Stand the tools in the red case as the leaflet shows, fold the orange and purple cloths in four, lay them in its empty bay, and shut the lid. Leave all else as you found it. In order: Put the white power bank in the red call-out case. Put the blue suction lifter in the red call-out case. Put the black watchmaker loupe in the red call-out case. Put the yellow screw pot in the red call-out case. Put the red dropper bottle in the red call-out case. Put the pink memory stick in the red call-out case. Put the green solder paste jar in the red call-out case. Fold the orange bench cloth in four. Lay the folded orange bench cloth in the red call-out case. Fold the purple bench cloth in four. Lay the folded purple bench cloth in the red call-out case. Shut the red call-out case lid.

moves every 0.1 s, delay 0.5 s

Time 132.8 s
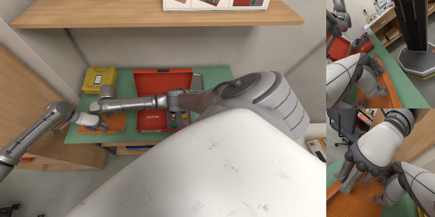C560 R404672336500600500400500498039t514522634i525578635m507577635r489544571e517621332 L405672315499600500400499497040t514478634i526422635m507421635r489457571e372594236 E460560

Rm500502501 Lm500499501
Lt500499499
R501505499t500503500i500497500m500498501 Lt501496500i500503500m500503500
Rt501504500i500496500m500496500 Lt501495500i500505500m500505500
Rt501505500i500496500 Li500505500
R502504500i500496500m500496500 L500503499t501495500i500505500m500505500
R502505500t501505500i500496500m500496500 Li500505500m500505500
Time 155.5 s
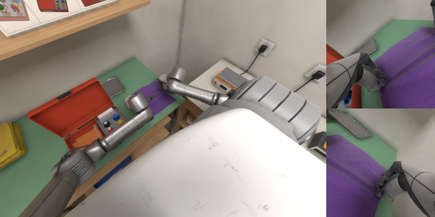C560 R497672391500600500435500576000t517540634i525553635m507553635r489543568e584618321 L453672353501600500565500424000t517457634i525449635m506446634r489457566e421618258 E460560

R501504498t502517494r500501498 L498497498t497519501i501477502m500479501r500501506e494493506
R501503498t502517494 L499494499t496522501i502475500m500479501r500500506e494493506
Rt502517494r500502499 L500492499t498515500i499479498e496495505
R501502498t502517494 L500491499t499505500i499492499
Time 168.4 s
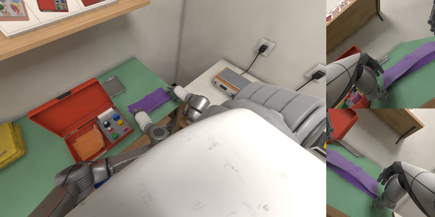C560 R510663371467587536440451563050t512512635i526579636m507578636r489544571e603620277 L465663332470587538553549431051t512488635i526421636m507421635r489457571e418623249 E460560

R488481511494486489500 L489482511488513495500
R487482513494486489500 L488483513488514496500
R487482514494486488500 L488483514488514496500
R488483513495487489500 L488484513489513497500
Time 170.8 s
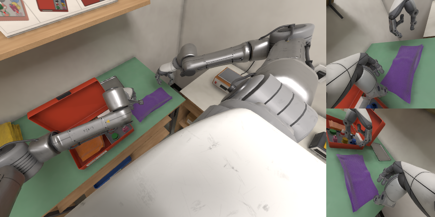C560 R500644380500600500402500522040t514523634i526579636m507578636r489544571e601560347 L456645343500600500507500400040t514477634i526421636m507421635r489457571e390596259 E460560

R494507486500482499500 L505507512501518500500e501483513
R494507485500482500500 L505507512500518499500
R494507485500482500500 L504507512500518499500
R495507486500482500500 L504507512500518500500
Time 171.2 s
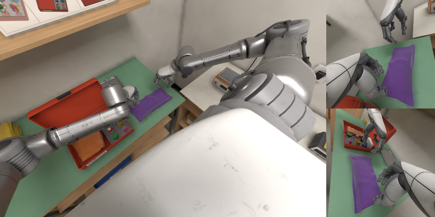C560 R498648375500600500400500499040t514523634i526579636m507578636r489544571e597559350 L458648348500600499483499401040t514477634i526421636m507421635r489457571e389591262 E460560

R494507485500482500500 L504507512500518500500
R494507485500482500500 L505507512500517500500
R494508486500482499500 L504507512500517500500
R493509485500483499500e483512507 L506508513500517499500
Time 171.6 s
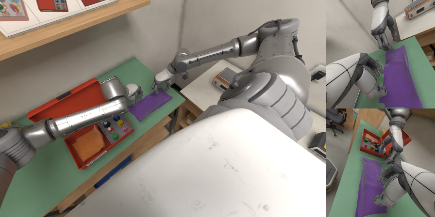C560 R496652369500600500404500472040t514523634i526579636m507578636r489544571e592561353 L460652354500600499457499410040t514477634i526421636m507421635r489457571e390584267 E460560

R488514482500487500500e481517506 L510513516501513499500
R484519481500491500500e481522504 L515518517501509500500
R483521482e482523502 L517520515
R485520485 L516519511
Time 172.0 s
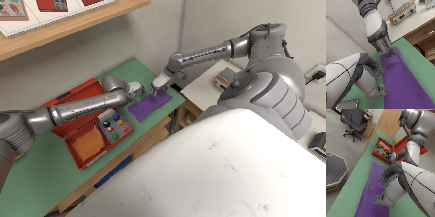C560 R493656364500600501415501447040t514522634i526579636m507578636r489544571e587566356 L462656360499600498434498425040t514477634i526421636m507421635r489457571e395575276 E460560

R490519489501500500500 L510519505
R495516494 L504517501
R498509497 L501509499
R500502498500500500500
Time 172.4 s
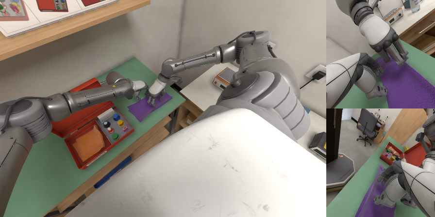C560 R487664356501600500424501435040t514522634i526579636m507578636r489544571e580574357 L468664368500600499424499435040t514477634i526421636m507421635r489457571e409575283 E460560

hold
hold
hold
L500499498500501500500
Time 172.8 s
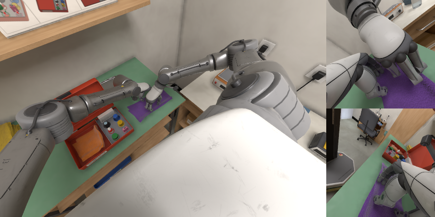C560 R484671354501600501424501435040t514522634i526579636m507578636r489544571e576580357 L471671370500600499424499435040t514477634i526421636m507421635r489457571e416581284 E460560

R500499499
hold
hold
hold
R500501498 L500499498
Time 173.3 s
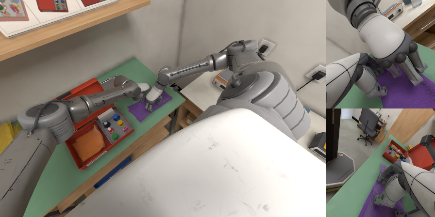C560 R484671354501600501424501435040t514522634i526579636m507578636r489544571e577580357 L470671370500600499424499435040t514477634i526421636m507421635r489457571e417581284 E460560

R501503498 L500501498
R500504499 L500502498
R500504499 L500502498
R501504499 L500503497
Rm500501500
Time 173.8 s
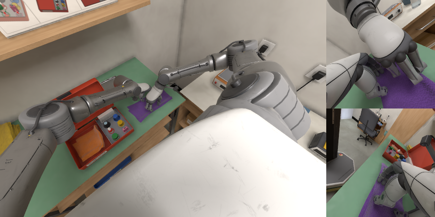C560 R484671354501600501424501435040t514522634i526579636m507578636r489544571e577580356 L471671370500600499424499435040t514477634i526421636m507421635r489457571e417582284 E460560

Ri500501500
Rm500502500
Lm501500501
Rt500501500
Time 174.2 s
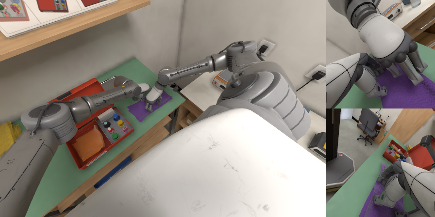C560 R484672354500600500424500435039t514522634i526578635m507578635r489544571e576581357 L470672371500600499424500435040t514477634i526422635m506421635r489457571e418583284 E460560

Ri500500501m500499500 Lt500499500i500501500m500501501
Rt501505500i500496500m500496500 Lt501495500i500505500m500504500
hold
Ri500495500m500496500 L499503498i500505500m500504500
Rt501504500m500496500 Lt501496500i500505500m500504500
Ri500496500m500496500 Li500505500m500504500
Rt501504500i500495500m500496500 L499503497t501496500i500505500m500504501
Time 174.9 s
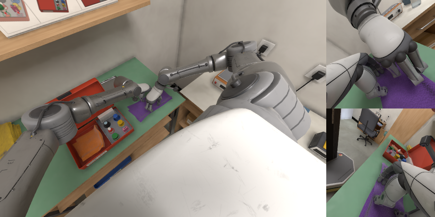C560 R484672354500600500424500435038t514524634i526578635m507577635r489544571e576581357 L471672371500600500424500435037t514476634i526423635m507423635r489457571e417583284 E460560

Rt501504500m500496500 Lt501496500i500505500m500504501
Ri500495500m500496500 Lt501496500i500505500m500504500
Rt501504500i500495500m500496500 L499504497t501496500i500505500m500505500
Rt501504500i500495500m500496500 Lt501496500i500505500m500504500
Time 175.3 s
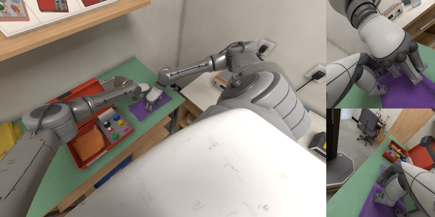C560 R484672354500600500424500435029t515528634i526575635m507572635r489544571e576581357 L471672371500600500424500435028t515472634i526428635m507428635r489457571e418583285 E460560

Ri500495500m500495500 Lt501496500i500505500m500504500
Rt501504500i500495500m500495500 Lt501496500i500505500m500504500
Rt501504500i500495500m500495500 L499503497t501495500i500505500m500504500
Rt501504500i500495500m500495500 Lt501495500i499505500m500504501
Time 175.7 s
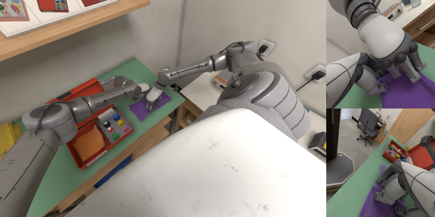C560 R484672354500600500424500435021t515532634i526571635m507567635r489544571e576581357 L471672371500600500424500435019t515468634i526434635m507433635r489457571e418583285 E460560

R502505500t501504500i499501500m500495500 Lt501495500i499506500m500504501
Rt501505500m500495500 L499504498t501494500i500506500m500505500
R502504500t501505500m500495500 Lt501494500i500507499m500505500
Rt501506500m500494500 L498504497t501493500m500505500
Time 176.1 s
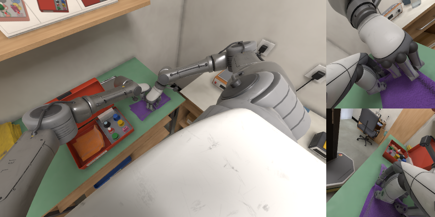C560 R484672354500600500424500435012t516536634i526566635m507562635r489544571e576581357 L471672371500600499424500435010t516464634i526439636m507438635r489457571e418583285 E460560

Rt501506499m500498499 Lt500498499m500503500
Ri500499500m499497499 Lt501489497i498506498m499504498r500500499
Rt501512496i500495499m499493497r500500498 L498504497t502482494i497510496m499508496r500500497
Rt502518494i499492498m499490496r500500497 L498503497t503477492i496512495m499510495
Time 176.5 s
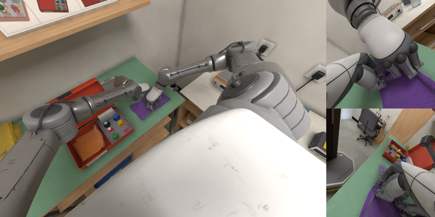C560 R484672355500600500424500435007t517539635i525566635m507557636r489544571e576581357 L471672371500600499424500435002t517461635i526444636m507442636r489457571e418583285 E460560

Rt502520493i499491498m499489495r500500497 Lt503477492r500500497
Rt502519493r500500497 L499503498t503478492r500500497
Rt502519493r500500497 Lt503478492r500500497
Rt502519493i499496498r500500497 Lt503478492r500500497
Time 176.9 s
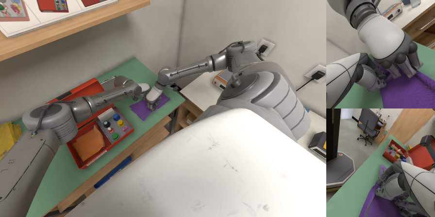C560 R484672355500600501424501435004t517541635i525565635m507556636r489544571e576581357 L471672371500600499424499435000t517460635i527446636m507444635r489457570e418582285 E460560

Rt502519493r500500497 Lt502478492r500499497
Rt502519493r500501497 Lt502478492r500499497
Rt502519493r500501497 Lt502478492r500499497
R501501499t502519493r500501497 L499500498t502478492r500499498
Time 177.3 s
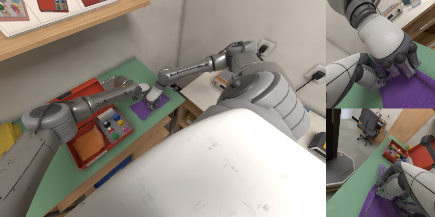C560 R484672355500600501424501435001t517541635i525561635m507556636r489544567e576581357 L471672371500600499424499435000t517459635i527446636m507444635r489457566e418582285 E460560

R501493499t502519493r500501498 L499493498t502478492r500499498
R501486499t502519493 L499485498t502479493r500499499
R501482498t502519493r499502499 L499481498t502479493r500499499
R501486497t502519493 L499485497t502479493
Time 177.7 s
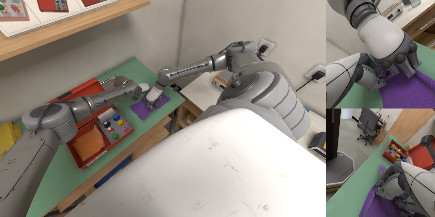C560 R484672355500600501424501435001t517541635i524561634m507556636r489545563e576581357 L471672371500600499424499435000t517459635i527446636m507444635r489455562e418582285 E460560

R500493497t502519493 L500491497t502479492
R500498498t502519493 Lt502479492
Rt502519493 Lt502479492
Rt502519493 Lt502479492
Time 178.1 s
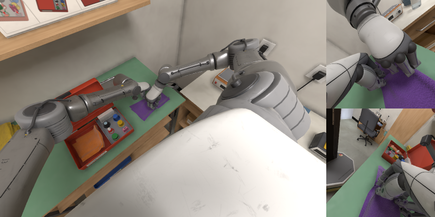C560 R484667354501600501424501435000t517542635i524561634m507556636r489546561e578577357 L471667370500600499424499435000t517459635i527446636m507445635r489454560e414579284 E460560

Rt502519493 Lt502479492
Rt502519493 Lt502480492
R500500498t502519493 Lt501486495i497506498m499503498r500500502
R500502498t502519493 L499498498t499502498i500489501m499490499r500501506
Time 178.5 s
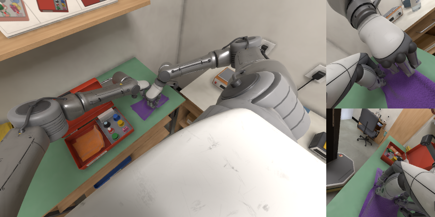C560 R484665354501600501424501435000t517542635i525561634m507556636r488547560e578576357 L471665370500600499424499435000t517458635i527446636m507445635r489454560e413578284 E460560

R500504498t502519493 Lt497516499i500480500m500480500r500502509
R500504499t502519493 Lt497520500i500479500m500478501r500501506
R500503499t502519493 L500498498500499500500t497517500i499483499m500485501r500501505
R500504499t502519493 Lt499507500i499492499m500494500r500501503
R500504498t502519493
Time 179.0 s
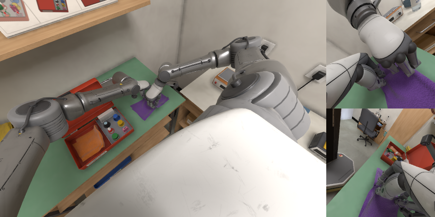C560 R484666354501600501424501435000t517542635i525561634m507556636r488547560e578577357 L471665370500600499424499435000t517458635i527443636m507442635r489454563e413578284 E460560

R500503498t502519493 L500498497i499500500
R500503499t502518493
R500503499t502518493 L500498498
R500502498t502519493 L500498498
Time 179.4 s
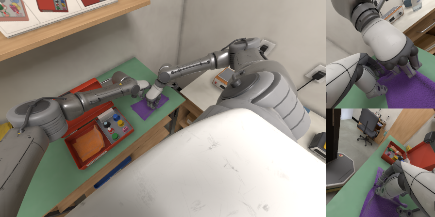C560 R484668354501600501424501435000t517542635i525561634m507556636r488547560e577578357 L470665370500600499424499435040t514477634i526421636m507421636r489456570e413578284 E460560

R500502498t502518493 L500498498
Rt502518493 L500498498
Rt502518493
Rt502518493
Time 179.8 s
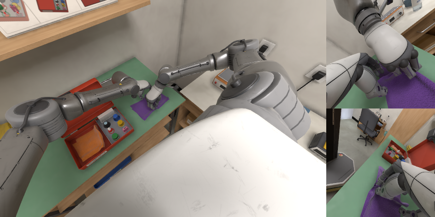C560 R484670354501600501424501435000t517542635i525561634m507556636r488547560e577579357 L470665370500600499424499435040t514478634i525421636m507421635r489457571e413578284 E460560

Rt502518493
Rt502518493
Rt502518493
Rt502518493
Rt502518493 L501498497
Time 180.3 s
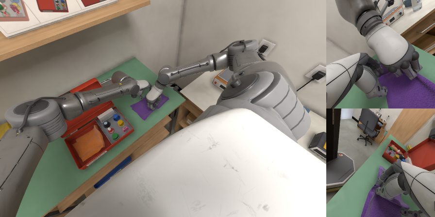C560 R484670354501600501424501435000t517542634i525561634m507556636r488547560e577579357 L470664370500600499424499435040t514477634i525421636m507421635r489457571e413577284 E460560

Rt502518493
Rt502518493 L500498498
Rt502518493
Rt502518493
Rt502518493 L500500498
Rt502518493 L499505497501500500500
Rt502518493 L498509496
Rt502518493 L497510495502500499500
Rt502518493 L498509496
Rt502518493 L499510497
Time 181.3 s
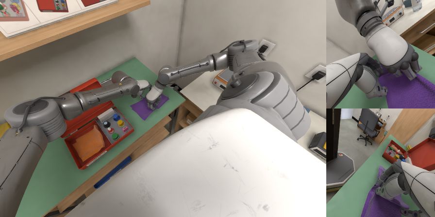C560 R484670354501600501424501435000t517542634i525561634m507556636r488547560e577579357 L470664370500600499424499435040t514477634i525421636m507421635r489457571e413577284 E460560

Rt502518493 L500508498
Rt502518493 L500504498
Rt502518493
Rt502518493
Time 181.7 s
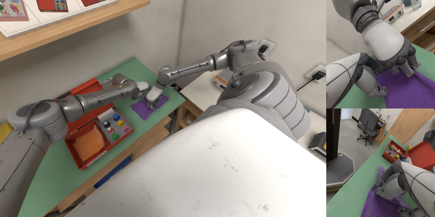C560 R484670354501600501424501435000t517542634i525561634m507556636r488547560e577579357 L469668369500600501424501435040t514477634i525421636m507421635r489457571e412581283 E460560

Rt502518493 L500498498
Rt502518493
Rt502518493
Rt502518493 L500499498
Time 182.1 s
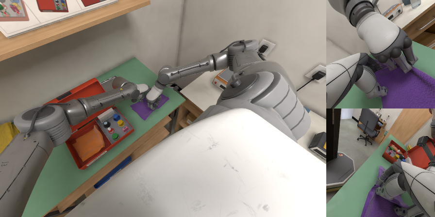C560 R484670354501600501424501435000t517542634i525561634m507556636r488547560e577579357 L469672369501600501424501435040t514477634i525421636m507421635r489457571e414583282 E460560

Rt502518493 L500501498
Rt502518493 L500503498
Rt502518493 L500504498
Rt502518493 L500505498
Rt502518493 L500504498i501500500
Rt502518493 Lt500499500
Rt502518493
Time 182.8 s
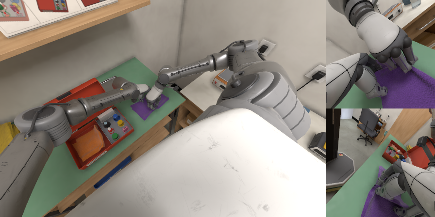C560 R484670354501600501424501435000t517542634i525561634m507556636r488547560e577579357 L469672369501600501424501435040t514478634i525421636m507421635r489457571e414583283 E460560

Rt502518493
Rt502518493 Lt500498500m499500501
Rt502518493 Li500499500
Rt502518493 Lt500497500i500502500m500502501
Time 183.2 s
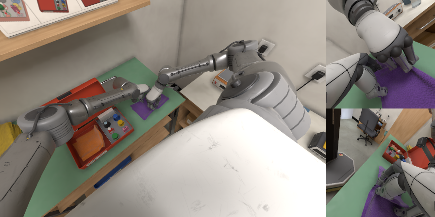C560 R484670354501600501424501435000t517542634i525561634m507556636r488547560e577580357 L469672370500600501424501435040t514478634i525422635m507421635r489457571e415583283 E460560

Rt502518493 Lt501495500i500505500m500505500
Rt502518493 L499503497
Rt502518493 Lt501495500i500505500m500505500
R500500499t502518493 Lt501495500i500505500m500504500
Rt502518493 Lt501495500i500505500m500504500
Rt502518493 Lt501494500i500505500m500504500
Rt502518493 Lt501494500i500505500m500504501
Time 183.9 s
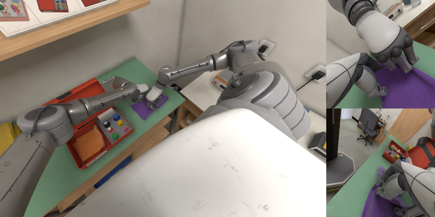C560 R484670354501600501424501435000t517542634i525561634m507556636r488547560e577580357 L469672370500600501424501435035t514477634i526426635m507426635r489457571e414583283 E460560

Rt502518493 Lt501494500i500506500m500504501
Rt502518493 Lt501493500i500506500m500505500
Rt502518493 Lt501493500i500506500m500505500
Rt502518493 L501504497t501493500i500506500m500505500
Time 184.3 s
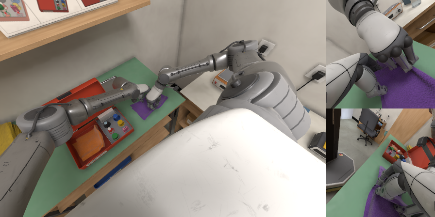C560 R484670354501600501424501435000t517542634i525561634m507556636r488547560e577580357 L469672370500600501424501435027t514474635i526431636m507431635r489457571e414583283 E460560

Rt502518493 Lt500498499i500506499m500505500
Rt502518493 Li500507499m500505500
Rt502518493 L501503498i500506499m500505500
Rt502518493 Li500505500m500505500
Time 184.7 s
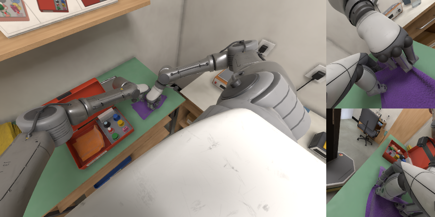C560 R484670354501600501424501435000t517542634i525561634m507556636r488547560e577580357 L469672370500600501424501435017t515470635i526437636m507437635r489457571e414583283 E460560

Rt502518493 L500503497i500504499m500505500
Rt502518493 Lm500504500
Rt502518493 Lt501492499i499502499m500501499
Rt502518493 Lt501485497i498504499m499503498r500500497
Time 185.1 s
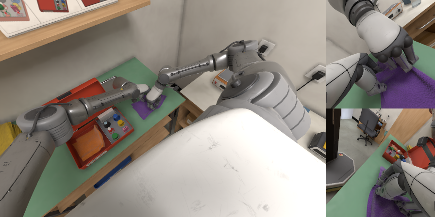C560 R484670354501600501424501435000t517542634i525561634m507556636r488547560e577580357 L469672370500600501424501435009t515469634i526445635m507443635r489457571e415583283 E460560

Rt502518493 Lt502480494i497507497m499506496
Rt502518493 L501503497t502481495r500500497
Rt502518493 Lt502482495r500500497
Rt502518493 Lt502482495r500500497
